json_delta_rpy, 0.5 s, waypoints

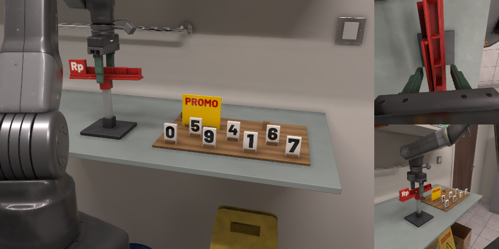R 515 244 167, -1 0 -100, -96 -28 1, 55. Camera -308 -535 419, 81 49 -34, 52 -85 2

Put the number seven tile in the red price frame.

{"arm": {"position": {"x": 2.2, "y": -21.8, "z": 63.8}, "rotation": {"roll": 0.0, "pitch": -0.1, "yaw": -2.5}, "grip": 0.33}}
